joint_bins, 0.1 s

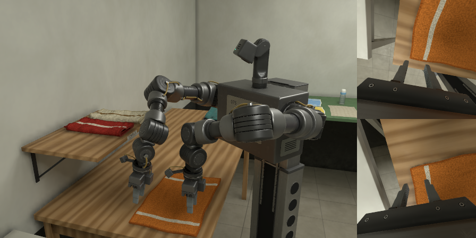R joints 107 -8 -129 68 -66 24 36, 606 -66 122, 7 -17 -98, -77 -63 5, 41. L joints 106 16 -114 110 -63 9 133, 470 100 122, -2 -6 -100, -77 -63 5, 41. Torso joints 717. Base. Camera 1026 894 765, -51 -80 -31, -84 54 -2

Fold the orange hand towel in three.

123 128 126 125 130 125 127 95 123 127 126 126 129 124 127 95 128 128 128 128
